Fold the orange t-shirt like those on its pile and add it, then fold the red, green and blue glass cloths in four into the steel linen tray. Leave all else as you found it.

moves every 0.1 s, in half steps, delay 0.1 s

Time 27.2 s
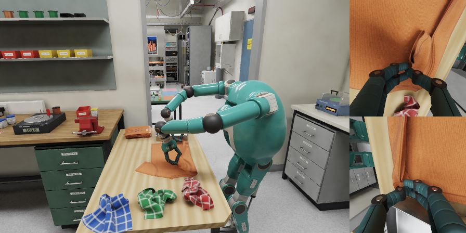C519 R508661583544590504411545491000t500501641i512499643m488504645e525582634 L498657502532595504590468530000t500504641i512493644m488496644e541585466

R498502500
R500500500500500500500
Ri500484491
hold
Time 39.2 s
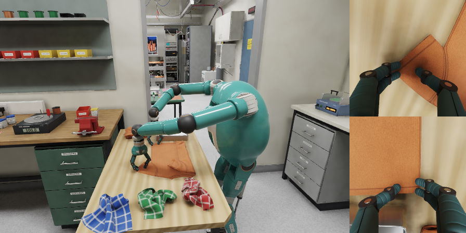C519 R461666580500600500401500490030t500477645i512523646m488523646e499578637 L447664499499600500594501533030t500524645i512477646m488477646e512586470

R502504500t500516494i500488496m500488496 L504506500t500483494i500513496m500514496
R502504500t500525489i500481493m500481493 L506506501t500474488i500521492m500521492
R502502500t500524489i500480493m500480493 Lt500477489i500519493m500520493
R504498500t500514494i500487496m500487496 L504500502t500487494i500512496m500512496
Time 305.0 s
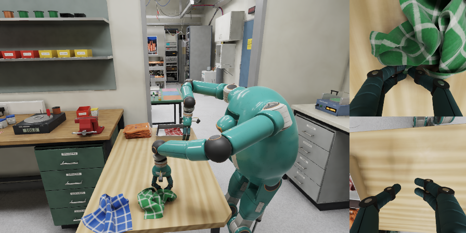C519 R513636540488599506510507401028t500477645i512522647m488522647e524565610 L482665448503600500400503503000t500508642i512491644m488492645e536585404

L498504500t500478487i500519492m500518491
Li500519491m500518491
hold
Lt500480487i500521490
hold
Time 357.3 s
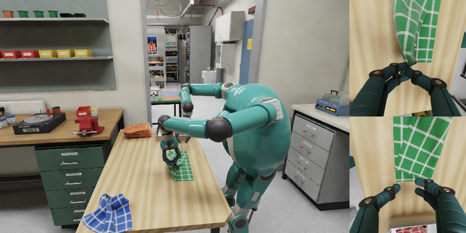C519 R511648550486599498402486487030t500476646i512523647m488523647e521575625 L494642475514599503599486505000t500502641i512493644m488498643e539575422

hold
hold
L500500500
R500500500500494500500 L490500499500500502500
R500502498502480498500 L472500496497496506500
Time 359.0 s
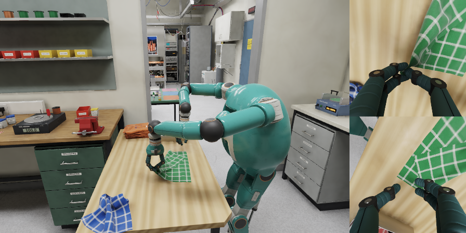C519 R511649549494600496429493430030t500476646i512523647m488523647e520573623 L470650471494600499598506519000t500502641i512493644m488498643e534579431

R501502496502470498500 L474526499499496508500t500484490i500517492m500511494
R502502496502468496500 Lt500498498i500504497m500499499
R502502496502468496500 Lt500515503i500490501m500484503
R501504496501470496500 L500500498t500521505i500484502m500479504
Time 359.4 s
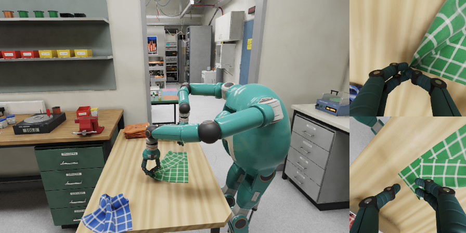C519 R511649548496600497445495417030t500476646i512523647m488523647e519573622 L465655471490599499597510522000t500503641i512493644m488498643e533582435

R500502498500478498500 Lt500523505i500483502m500477504
R500502500500488498500 Lt500512503i500491502m500488502
R500500500 Lt500504501i500497501m500496501
Lt500499500m500501500
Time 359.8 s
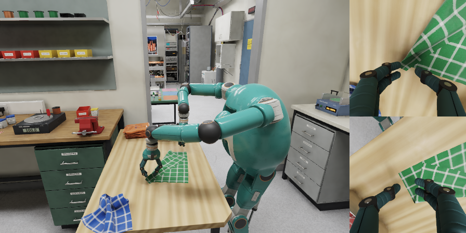C519 R511650547499600497462497408030t500476646i512523647m488523647e519574621 L465655471490599499597511522028t500523645i512478646m488478646e533582434

hold
hold
R498500498500498502500 L502482500500492498500
R499502496500492502500 L506458501502482496500
R499502496500488500500 L508450503502478496500
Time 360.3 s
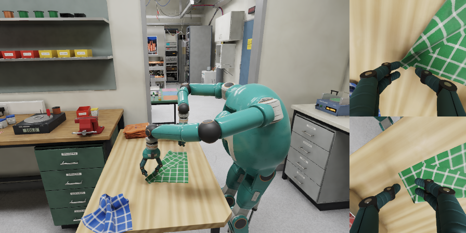C519 R511650547499600497464497407030t500476646i512523647m488523647e519574621 L465652471490600498596510526030t500524646i512477647m488477647e533582434

R499504496500484500500 L512458502503478494500
R497506494500482500500 L516472502503476494500
R497506492500480500500 L520484503502472496500
R497504492502480500500 L526492503501472496500
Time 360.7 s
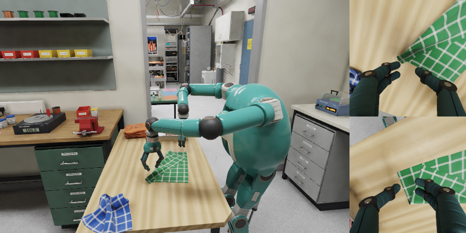C519 R511651546499600497474497404030t500476646i512523647m488523647e518574620 L467645471493600499591506540030t500524646i512477647m488477646e533577433

R497504492502480500500e494494487 L532492502501472496500
R497504492500480500500 L536492503502472496500
R497504492500482500500 L540494503502472496500
R497504494500484500500 L542498503501472496500
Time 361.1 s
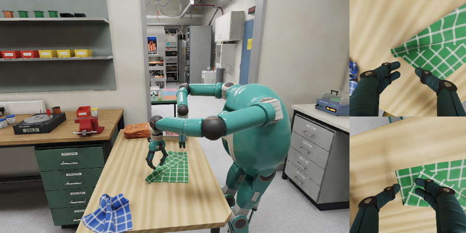C519 R510652544500600497490497401030t500476646i512523647m488523647e517574617 L475643472496600499579503561030t500524646i512477647m488477646e535576429

R497502496500488500500 L542498503501472496500e511488479
R498502498500492500500 L542498503503472494500
L542498505503472494500
L540500503501470496500
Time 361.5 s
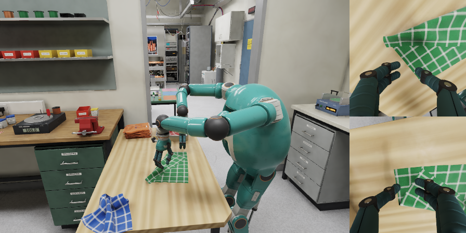C519 R510653543500600498498498400030t500476646i512523647m488523647e517574616 L483643473499600500567501574030t500524646i512477647m488477646e538574424

L540502505500468498500
L540506505500468500500
L540510505498466500500
L540514503498466500500
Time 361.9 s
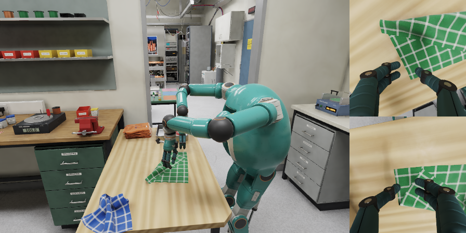C519 R510653543500600498498498400030t500476646i512523647m488523647e517574616 L493643474500600500546501589030t500524646i512477647m488477646e541573420

L540516505498466500500
L540520505500466500500
L540522505500466500500
L542524503498466500500
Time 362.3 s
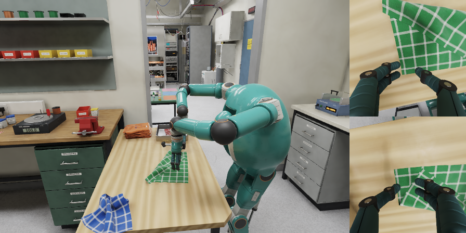C519 R510653543500600498498498400030t500476646i512523647m488523647e517574616 L501647475500600499522501598030t500524646i512477647m488477646e543575417

L540524505498466500500
L530520504500476500500
L512510502500490498500
hold
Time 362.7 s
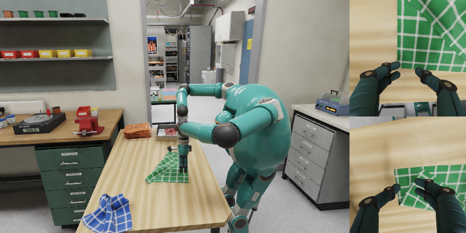C519 R510653543500600498498498400030t500476646i512523647m488523647e517574616 L508652476500600498502502600030t500524646i512477647m488477646e545577415

hold
R502510500500496500500 L502508500i500501500
R504520501500494500500t500502500i500499500m500499500 L502518500500502500500t500499500
R508530503500492500500t500501500 L502528500m500501500
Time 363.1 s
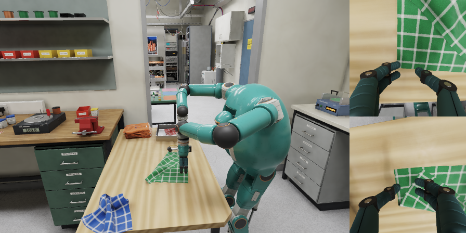C519 R510654543500600498500498400030t500476646i512523647m488523647e517575616 L509653476500600498502502600030t500524646i512477647m488477646e545578415

R508534503500492500500t500501500 L502532500500502500500i500501500
R508532503500492500500t500501500i500499500m500499500 L504530501500502500500
R506526503500492500500 L502526500
R504520502 L502518500
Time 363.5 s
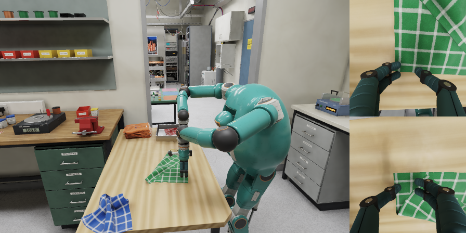C519 R512660544500600498505498400027t500478646i512522647m488522647e517579616 L509659476500600497504502600028t500523645i512478647m488478646e545581415

R502516500 L500514500
R500516500 L500514500
R498518500 L500516500
R500516500 L500516500
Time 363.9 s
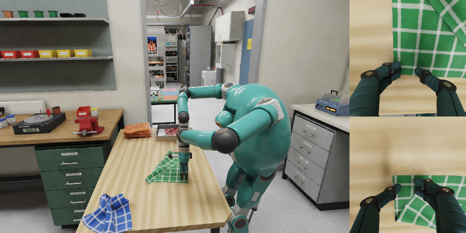C519 R512664544500600498507498400026t500478646i512521647m488521647e517581616 L509663476500600498504502600028t500523645i512478647m488478646e545583416

R500514500 L500512500
L500508500
hold
hold
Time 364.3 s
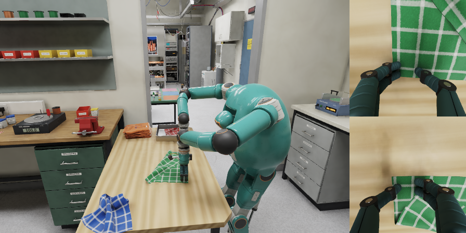C519 R512666544500600498507498400026t500478645i512521647m488521647e517582616 L509664476500600497504503600028t500523645i512478647m488478646e545585416

hold
L500506500
Rt500506498i500496499m500496499 Lt500494498i500504499m500504499
R500508500t500511496i500491497m500491497 Lt500488496i500509497m500509497
Rt500515494i500489496m500489496 Lt500485494i500512496m500512496
Rt500510497i500491498 Lt500489496i500509498m500509498
Rt500504499i500494499m500496499 Lt500494498i500504500m500503500
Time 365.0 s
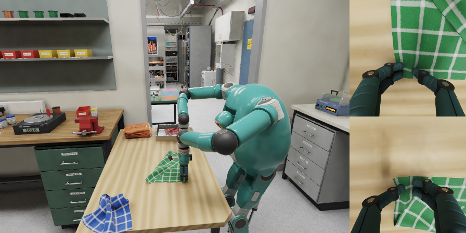C519 R512666543500600497507497400010t500488642i512517645m488514644e517583615 L509665476500600498504502600013t500515643i512485644m488485644e545585416

R500502502t500500501i500495500m500498501 Lt500497500
Rt500499502i500496500 L500502498i500500501m500499501
Rt500500501i500495500 Lm500500501
R500504502t500504499i500493498m500497499 Lt500493498i500503500m500503500
Rt500506498i500491498m500495499 L500504500t500491497i500505499m500505499
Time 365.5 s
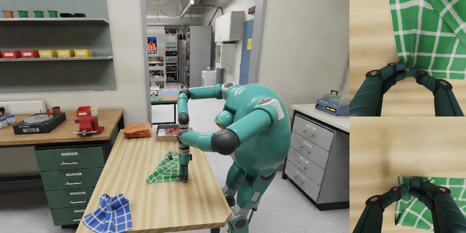C519 R512666543500600497507497400003t500492642i512513645m488510644e517583615 L509665476500600498504502600007t500513643i512489644m488489644e545585416

R500506502t500513494i500485495m500489496 Lt500486494i500509497m500509497
R500506502t500513493i500484494m500488495 Lt500488495
Rt500512494i500485495m500489496 Lt500491497i500504499m500504499
Rt500514492i500484493m500487494 Lt500491497i500504499m500502500
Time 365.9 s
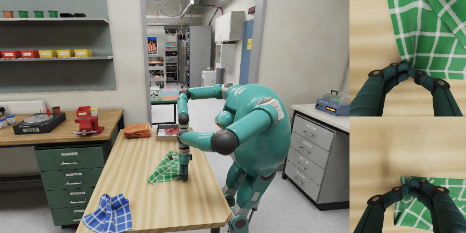C519 R512666543500600497507497400000t500495641i512511645m488508644e517583615 L509665477500600498504502600000t500508642i512494643m488495642e544585417

Rt500519488i500479491m500482492 Lt500489496i500506499m500503500
Rt500520487i500479490m500481491 L501504496t500486494i500509497m500506498
Rt500520487i500479490 Lt500477487i500517492m500513494
Ri500479490 Lt500475485i500518491m500513493
Rt500520487 Lt500475484i500519490m500511494
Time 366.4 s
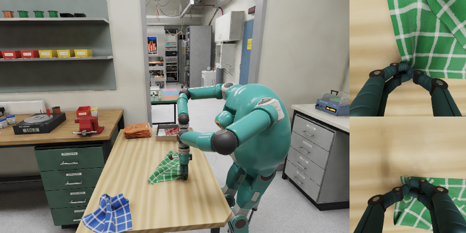C519 R512666543500600497507497400000t500496641i512510645m488507644e517583615 L509665477500600498504502600000t500506643i512494644m488502641e544585417

Li500520490
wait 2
R498496504 L497494496
R494482501 L495482495500498500500
R490468499502500500500i500479490 L492468497500496500500
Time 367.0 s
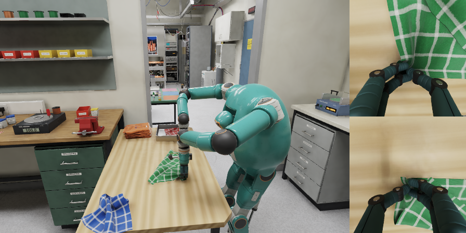C519 R512666543500600497507497400000t500497641i512509645m488507644e517583615 L509664477500600498504502600000t500506643i512494644m488503640e544585417

R490458497t500519488 L494458499500496500500
R488452496504500501500 L494454501500496500500
R487450494m500482491e495464491 L492450501502494500500m500509495e498466498
R487452492e495464491 L492452501
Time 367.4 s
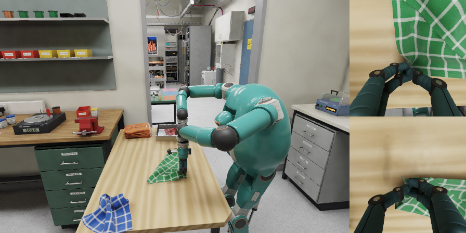C519 R509656542500600499507499400000t500497641i512509645m488506644e516578614 L508655477500600499500501600000t500505642i512493644m488503640e544581416

R489456494502500498500t500520488 L492456503502496500500
R490464497 L496466503
R493470495 L496472501500496498500
R496484498t500520487i500478489m500482490 L498484502
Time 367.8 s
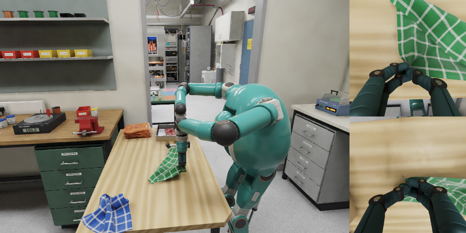C519 R507648541500600500506500400000t500497641i512509645m488506644e515572613 L506647478500600500498500600000t500505642i512493644m488503640e544575416

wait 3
R500500500
hold
R498496500 L498498500
R492484499500498500500 L494484501
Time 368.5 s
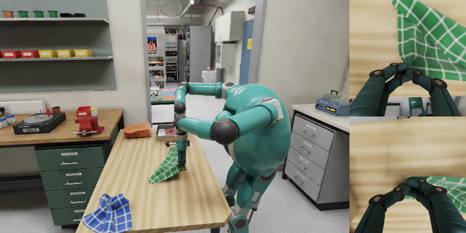C519 R506646541500600500506500400000t500497641i512509645m488505644e515571613 L506645478500600500497500600000t500505642i512493644m488503640e544574416

R484470498 L490470503
R480464497500498500500 L490462503500498500500
R482462498 L490462501
R482460498500498500500 L490460503500496500500
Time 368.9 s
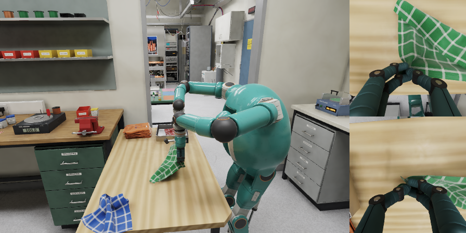C519 R504641540500600500508500400000t500497641i512509645m488505644e515568613 L504640479500600500496500600000t500505642i512493644m488503640e543572417

R484458500 L490460503
R484458500500498500500 L490458503
R484456498 L492458501500498500500
R486456500500498500500 L492456503
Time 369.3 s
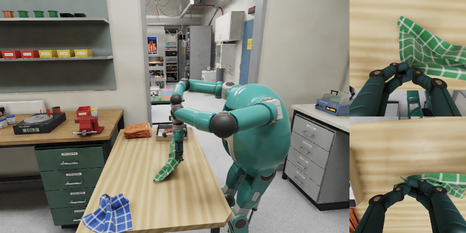C519 R500632540500600500509500400000t500497641i512509645m488505644e515564613 L502631479500600500494500600000t500505642i512493644m488503640e543568417

R486454500 L492454503500498500500
R486454500502498500500 L492452503500498500500
R486452500e503470494 L494452503500496500500
R486450500500498500500 L494450501
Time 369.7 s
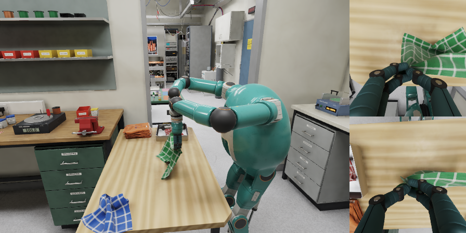C519 R497622540500600500510500401000t500497641i512509645m488505644e516559612 L500621480500600500493500600000t500505642i512493644m488503640e542563418

R486450500 L494450501500498500500
R488448500500498500500 L492448503500498500500
R488446502 L494448503498496500500
R488446502500498500500 L494446503
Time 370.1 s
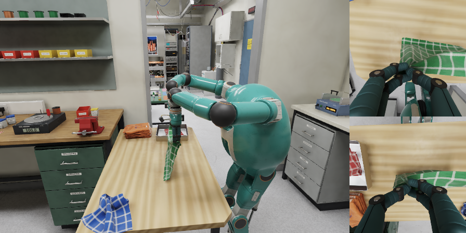C519 R494611540500600500511500401000t500497641i512509645m488505644e517553611 L499610480500600501491499600000t500505642i512493644m488503640e542558420

R490446503 L496446503500498500500
R490444503500498500500 L494444503500496500500
R490442503 L494444501
R487440504e507468491 L496442501500498500500e502466512
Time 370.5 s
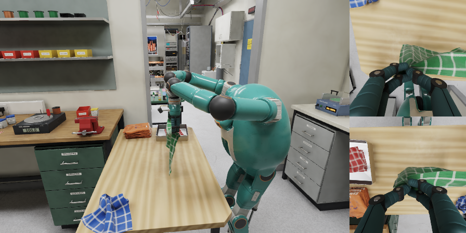C519 R491601541500600500512500401000t500497641i512509645m488505644e518549610 L498600481500600500489500599000t500505642i512493644m488503640e542552422

R490446503500498500500 L498446504500498500500
R496466503 L498466502
R500492502
hold
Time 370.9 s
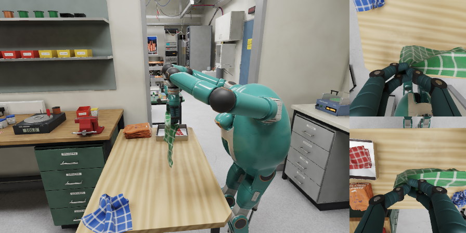C519 R489589541500600500514500401000t500497641i512509645m488505644e519543609 L497588481500600500487500599000t500505642i512493644m488503640e542547425

L500500500
L500498500
hold
hold
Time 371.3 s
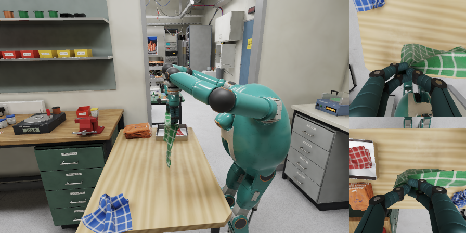C519 R489589541500600500514500401000t500497641i512509645m488505644e519543609 L497588481500600500487500599000t500505642i512493644m488503640e542547425

hold
hold
hold
hold
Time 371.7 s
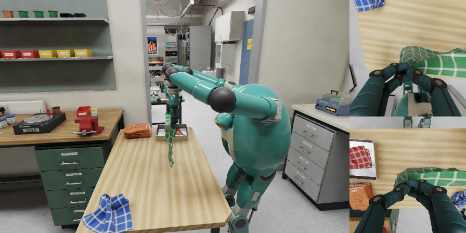C519 R489589541500600500514500401000t500497641i512509645m488505644e519543609 L497588481500600500487500599000t500505642i512493644m488503640e542547425

hold
hold
hold
hold
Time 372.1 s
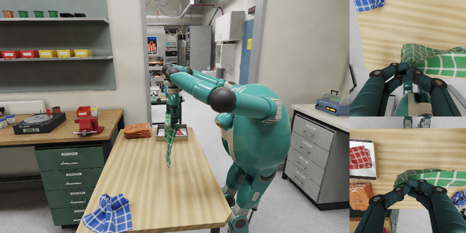C519 R489589541500600500514500401000t500497641i512509645m488505644e519544609 L497588481500600500487500599000t500505642i512493644m488503640e542547425

B498500500
B492499500
B480499500
B467498501
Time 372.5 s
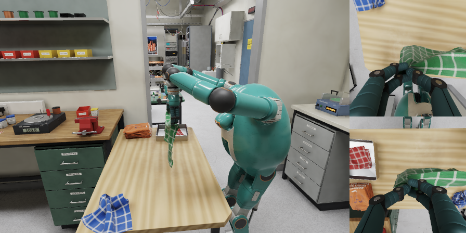C519 R490589542500600500514500401000t500497641i512509645m488505644e520544609 L498588481500600500487500599000t500505642i512493644m488503640e543547425

B456497501
B446496501
B440496501
B436496502
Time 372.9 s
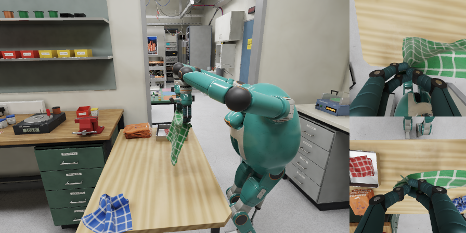C519 R507589545500600500514500401000t500497641i512509645m488505644e537543612 L515588485500600500486500599000t500505642i512493644m488503640e560547428

B435496502
B435496502
B440496501
B447496501
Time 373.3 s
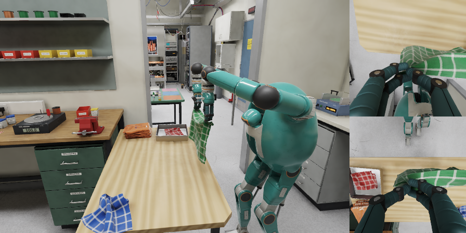C519 R535589550500600500514500401000t500497641i512509645m488505644e564544617 L543588489500600500486500599000t500505642i512493644m488503640e588547433

B456497501
B466498501
B478499500
hold
